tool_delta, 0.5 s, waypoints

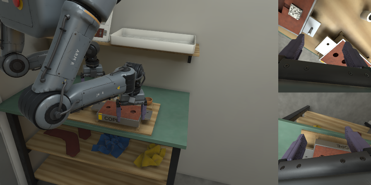R -8 507 719, 0 100 1, -98 0 -20, 94. L -218 508 981, 0 100 -1, 96 1 28, 94. Base. Camera 651, 3 47 88, 100 -5 0

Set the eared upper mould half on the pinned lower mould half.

R500500500500500500500 L501500499500500500500 B500562321
